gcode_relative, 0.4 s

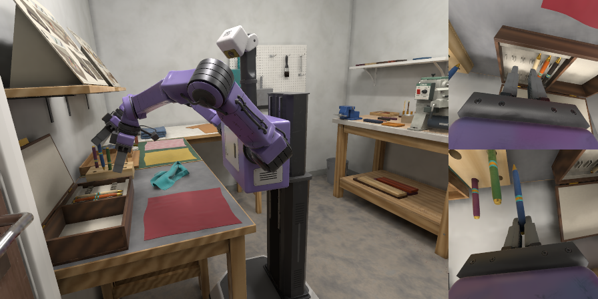R 645 -136 185, 75 22 -62, -26 97 3, 12. L 539 61 126, 38 -3 -92, -4 100 -4, 23. Base. Camera 368 905 376, -22 -94 -26, -97 24 -5

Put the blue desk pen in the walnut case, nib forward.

T1 G91 G1 X-51.4 Y35.5 Z-4.3 A2.2 B13.3 C6.4 S6.3
T2 G91 G1 X-39.6 Y-26.4 Z11.7 A-7.5 B-13.1 C-3.5 S29.3
